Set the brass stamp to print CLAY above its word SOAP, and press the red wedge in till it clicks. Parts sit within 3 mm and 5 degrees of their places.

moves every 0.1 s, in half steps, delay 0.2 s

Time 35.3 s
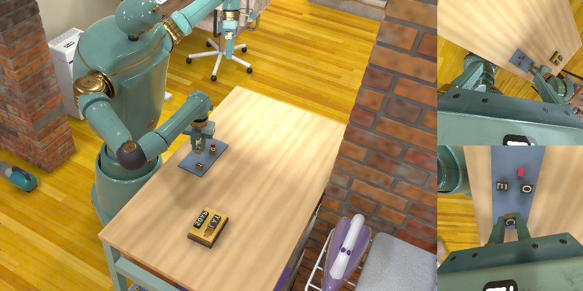C544 R493780532500600500598500480023e444736481 L522720599504592461489462408110e518694688

R508498427500430498500
R507498421500426498500
R507498421500424498500
R507498421498422498500
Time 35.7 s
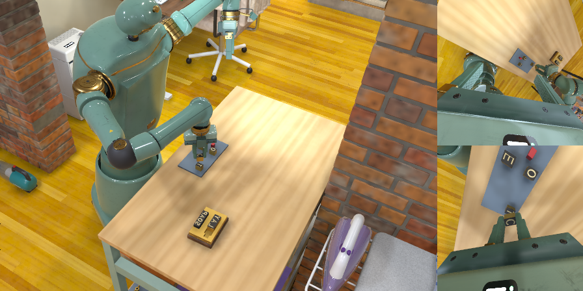C544 R495779519500600500597500523023e437731476 L522720599504592461489462408110e518694688

R507498421498422498500
R509496420498422498500
R509496420498424498500
R507498421498424498500
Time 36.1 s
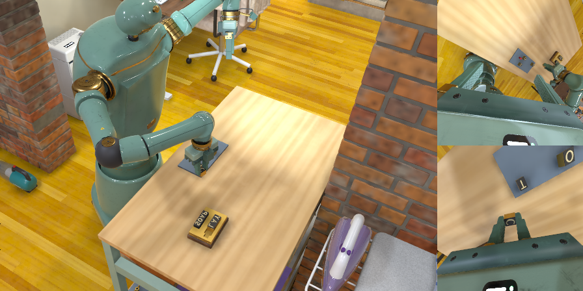C544 R497779501500600500568500574023e430726473 L522720599504592461489462408110e518694688

R507498421498422498500
R509496420498422498500
R509496420498422500500
R507498421498422500500
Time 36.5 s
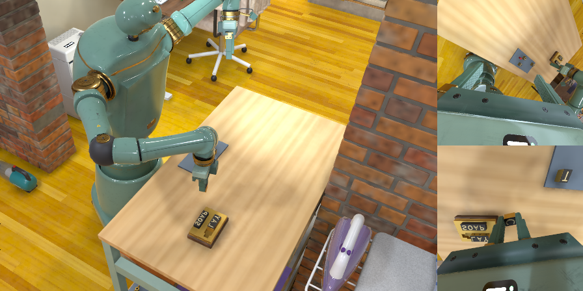C544 R499779483500600501515499599023e427722472 L522720599504592461489462408110e518694688

R507498421498422498500
R509498420498424498500
R509502422496424498500
R508504429496428498500
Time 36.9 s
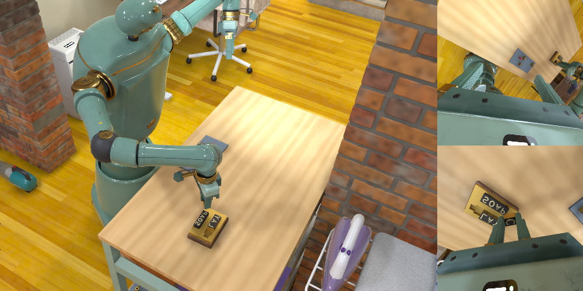C544 R501779465499600501457499590023e429720473 L522720599504592461489462408110e518694688

R505506441498440498500
R503508457498456500500
R504508477498476500500
R503504492498490500500
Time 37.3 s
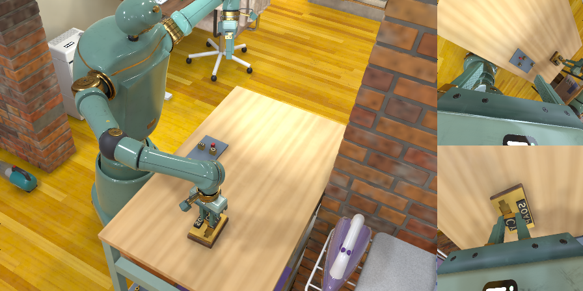C544 R502780450500600501417499556023e435720475 L522720599504592462489462408110e518694688

R500502498
hold
hold
hold
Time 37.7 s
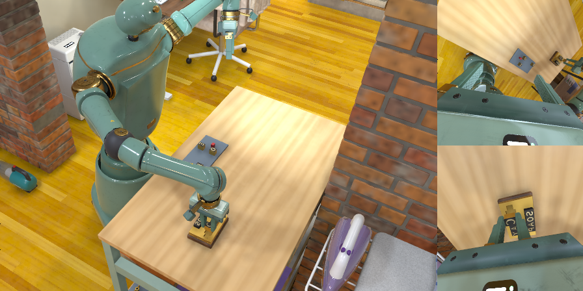C544 R503781446499600500411500546023e438721477 L522720599504592461489462408110e518694688

hold
R498502504500498500500
R499508506
R498512504500498500500
R498512500
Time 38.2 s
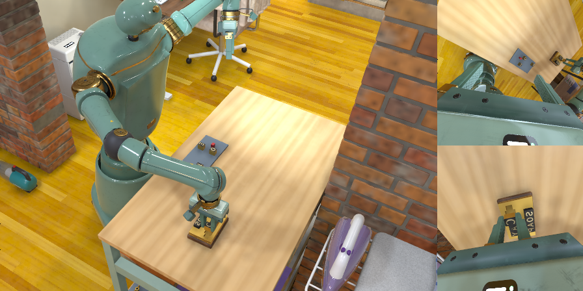C544 R503782447499600500411500546023e437721476 L522720599504592461489462408110e518694688

R498514500
R500514502
R500512502
R500510502
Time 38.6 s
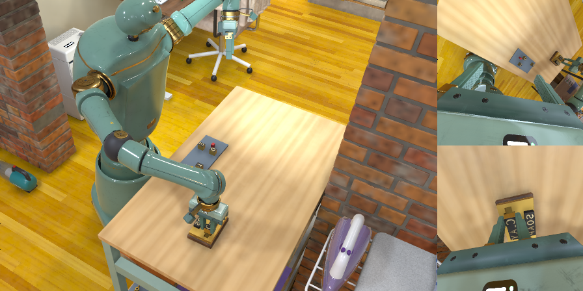C544 R503786447499600500411499545023e437723476 L522720599504592461489462408110e518694688

R498510500
R498508500
R498506500
R498504502
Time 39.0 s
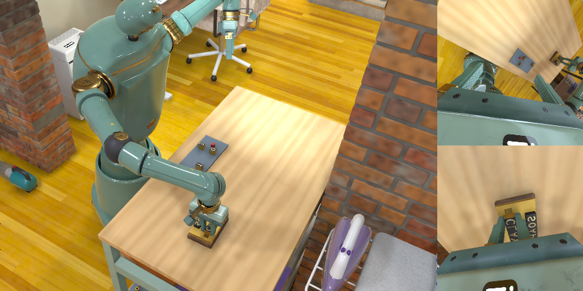C544 R503788447500600500411500545023e437724476 L522720599504592462489462408110e518694688

hold
hold
R498502502502500500510
R498502502502500500507
hold
